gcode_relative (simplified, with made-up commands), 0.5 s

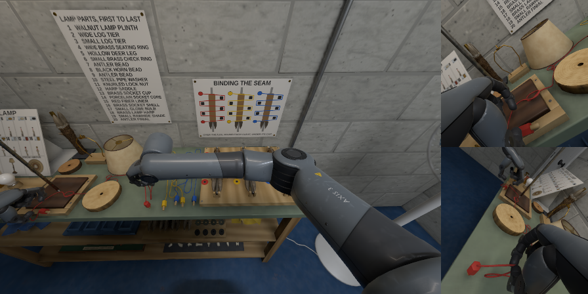R 470 279 821, 5 -1 -100, 20 98 0, 0, tips 17 38 107, 24 50 109, 6 44 69, -13 41 61. L 396 641 795, 28 1 -96, -96 -8 -28, 16, tips 17 -23 107, 26 -69 109, 6 -44 75, -13 -40 67. Base. Head 0 40. Camera 135 0 1286, 77 0 -64, 0 -100 0

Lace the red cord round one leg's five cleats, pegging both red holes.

T1 G91 G1 X32.0 Y0.6 Z-26.9
T2 G91 G1 X1.2 Y0.3 Z-8.8 A0.0 B0.0 C0.0 S16.5
